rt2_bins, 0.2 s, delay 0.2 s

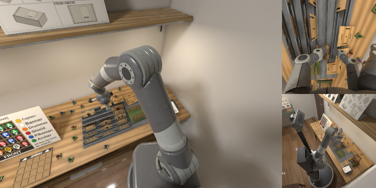R 497 381 955, 12 4 -99, 94 33 13, 15, tips 0 -20 176, 30 124 157, 0 18 179, -30 124 157. Base. Camera 17 151 1645, 64 -5 -77, -8 -100 0

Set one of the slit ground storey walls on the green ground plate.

0 127 169 129 128 128 128 231 128 128 128 128 128 128 128 128 128 128 128 128 128 128 128
